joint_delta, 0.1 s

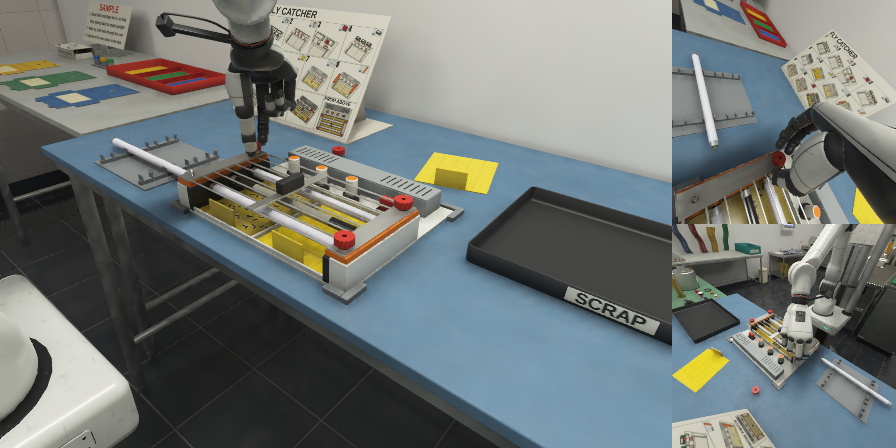R joints -7 7 115 28 38 -70, 590 158 87, -2 0 -100, 77 64 -2, 35, tips 21 38 177, 34 94 178, 9 95 177, -14 58 90, -31 57 83. Torso joints 416. Base. Camera 69 -472 380, 67 55 -50, 64 -77 1

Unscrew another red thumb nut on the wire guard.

R472474531431416700501t500500500i500500500m500500500r500500502l501500501 B500500500
